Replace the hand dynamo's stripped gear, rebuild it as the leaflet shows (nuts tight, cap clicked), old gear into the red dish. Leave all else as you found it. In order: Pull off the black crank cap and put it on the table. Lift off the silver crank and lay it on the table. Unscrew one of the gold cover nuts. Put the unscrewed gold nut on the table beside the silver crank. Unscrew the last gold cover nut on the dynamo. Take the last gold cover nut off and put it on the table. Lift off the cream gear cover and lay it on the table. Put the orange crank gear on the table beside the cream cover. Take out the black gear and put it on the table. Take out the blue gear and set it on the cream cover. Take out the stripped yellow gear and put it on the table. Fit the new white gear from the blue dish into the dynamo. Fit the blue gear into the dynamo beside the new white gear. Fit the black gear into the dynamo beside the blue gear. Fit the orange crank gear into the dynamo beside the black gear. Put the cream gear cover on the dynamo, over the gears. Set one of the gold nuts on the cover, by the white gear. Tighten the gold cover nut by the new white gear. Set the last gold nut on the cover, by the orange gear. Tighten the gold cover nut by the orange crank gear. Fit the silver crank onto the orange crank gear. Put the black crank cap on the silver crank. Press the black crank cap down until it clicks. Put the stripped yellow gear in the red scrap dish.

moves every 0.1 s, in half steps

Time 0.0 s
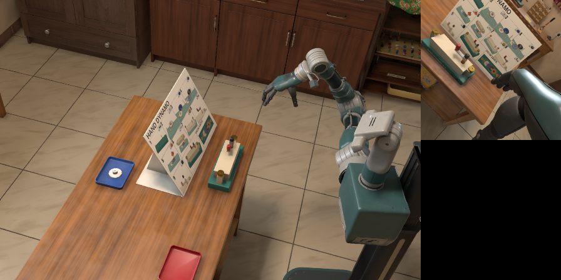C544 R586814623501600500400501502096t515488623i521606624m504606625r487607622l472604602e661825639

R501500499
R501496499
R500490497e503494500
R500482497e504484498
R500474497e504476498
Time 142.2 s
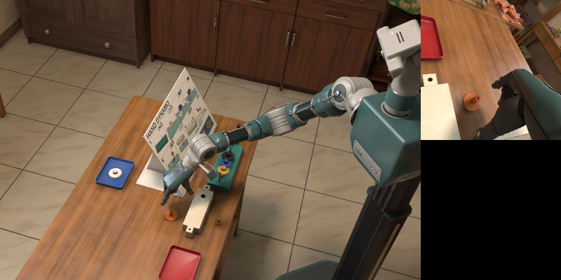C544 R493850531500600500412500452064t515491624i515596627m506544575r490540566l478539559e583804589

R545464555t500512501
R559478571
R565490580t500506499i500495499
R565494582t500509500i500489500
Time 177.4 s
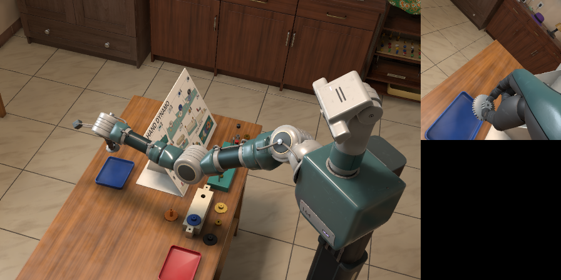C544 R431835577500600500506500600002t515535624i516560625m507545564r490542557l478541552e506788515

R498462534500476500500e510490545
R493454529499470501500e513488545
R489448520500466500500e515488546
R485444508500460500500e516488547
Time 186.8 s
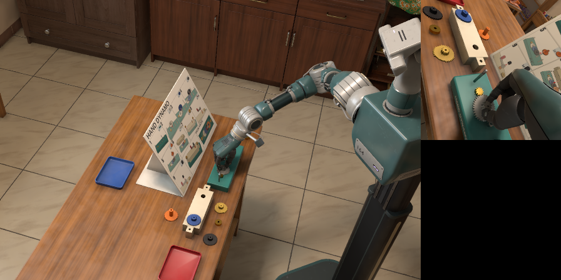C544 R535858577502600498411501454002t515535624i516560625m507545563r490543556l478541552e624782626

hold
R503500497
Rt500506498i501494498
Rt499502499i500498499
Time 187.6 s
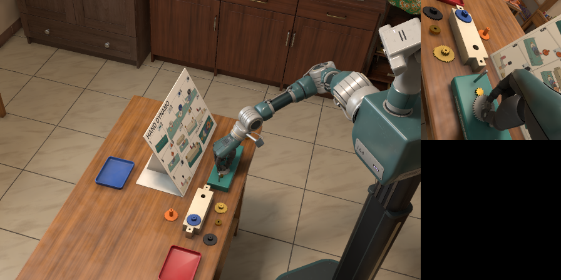C544 R535858577502600498411501454005t516534625i516561625m507545563r490543556l478541552e623782626

R501496499t500494500i500504500m500500502r500499501l500500501
R501476496t500495500m500501504r500499502l501498503
R498454490m500499506r500497504l501498506
R489438468m500500504r500498506
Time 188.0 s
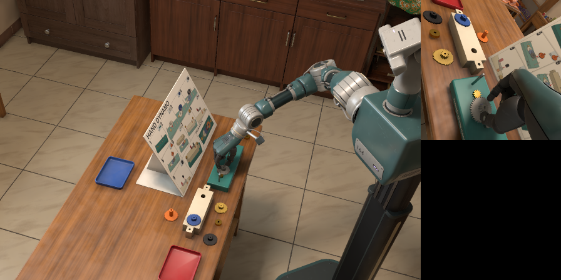C544 R535853577502600498411501454012t515528625i516566625m507545567r490542559l479539555e624780627

R478438444m500498505r500500504
R467456423r500500504l500500502
R463480411501500501500m499499504l500500502
R460496405r500500502
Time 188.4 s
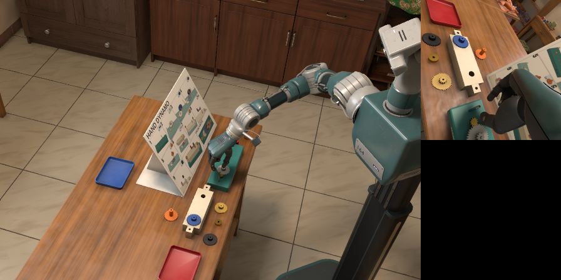C544 R530844565502600498412501453012t515528624i516566625m507543572r490541564l479539558e614785624

R461504404501502501500r500500502
R461508404
R461508404i499499500
R462508405
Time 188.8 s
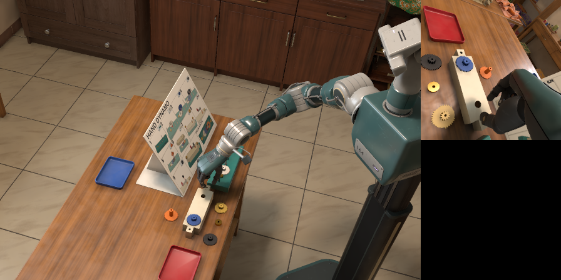C544 R520846542501600499411501454012t515528624i516566625m506543573r490540566l478539560e601797610

R462508405501500501500m500500501
R464508407
R464506409
R470504426
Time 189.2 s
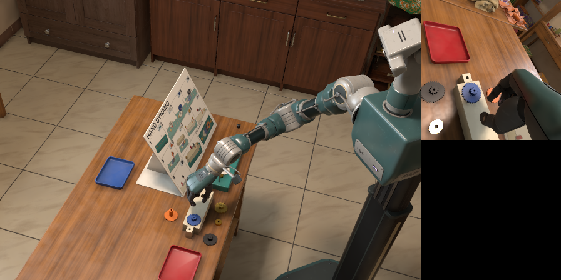C544 R511848523501600500411501454011t515528624i515565625m506543574r490540566l478539560e590806593

R478504444500500503500
R490502469
hold
hold
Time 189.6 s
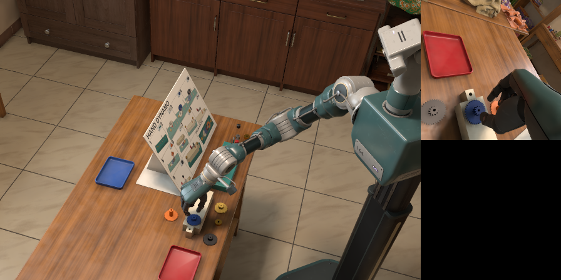C544 R508848515500600500411500454011t515528624i515565625m506543574r490540566l478539560e587808586

hold
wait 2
R503500500
R504500501
hold
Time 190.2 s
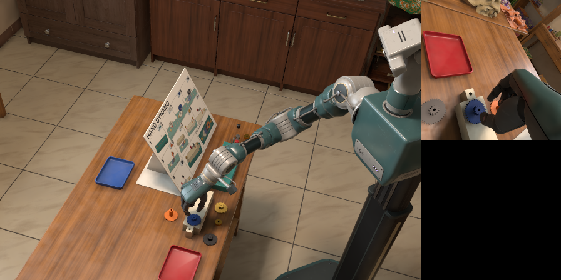C544 R508848515500600500411500454011t515528624i515565625m506543574r490540566l478539560e587808586

hold
hold
R504520498
R507540498
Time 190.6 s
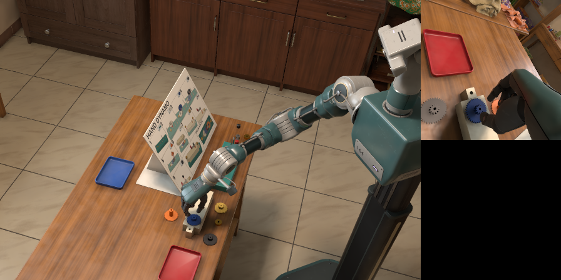C544 R508851515500600500411500454011t515528624i515565625m506543574r490540566l478539560e587809586

R508544497
R504532498
R501516499
hold
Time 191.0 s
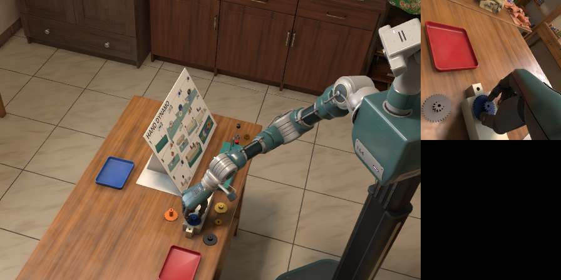C544 R509856515500600500411500454011t515528624i515565625m506543574r490540566l478539560e589810585

hold
Rt500505500i501495500
hold
Rt500506500i501495500
Rt500506500i500495500
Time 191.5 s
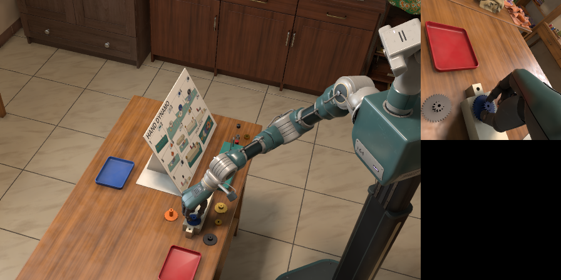C544 R509856515500600500411500454006t515531625i516561626m506543574r490540566l478539560e589810585

Rt500505500i500495500
Rt500502499i500498499
R503504500t500506498i501495498m500500499r500500499l500500499
Rt500509497i501492497m500500497r500500497l501500497
hold
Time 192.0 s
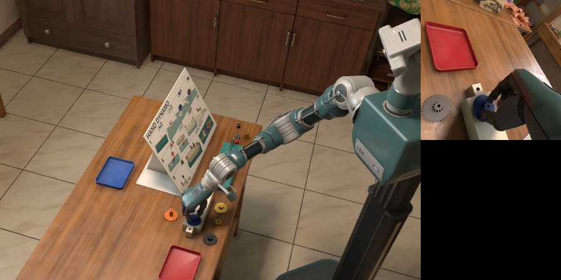C544 R509856515500600500411500454003t515533624i516559625m506543573r490540565l479539558e589810585

Rm500500497r500500497
R504488501m500500497r500500497l501500498
R504462501
R512446522t501508498m500500497r500500497l500500498
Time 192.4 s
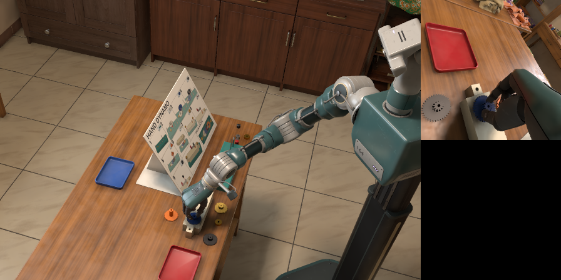C544 R509855515500600500411500454002t514534624i516559625m506544570r490540562l479539556e589809585

R526454560t502508498m500500497r500500497l500500498
R542468590
R545474602m500500497r500501498l500501498
R544478603
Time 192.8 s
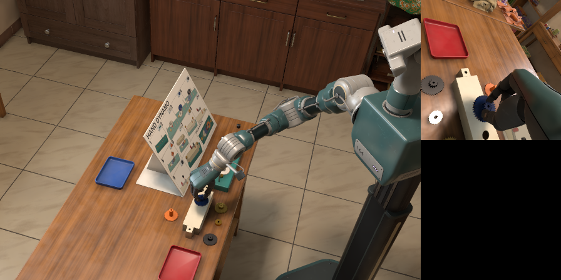C544 R516846532500600500411500454002t514534624i516559625m506544567r491540559l479539553e596803602

R544480600
R544480600t502508498m500501498r499501499l500501499
R545480602e560426580
R545486602e565426568
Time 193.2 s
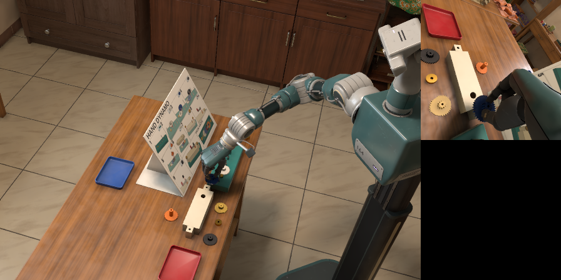C544 R524842554500600500411500454003t514534624i516559625m506545564r490542557l478541552e608788620

R544494600r500501499e569432555
R544508600e571442541
R543526597e570458527
R537536583e554468518
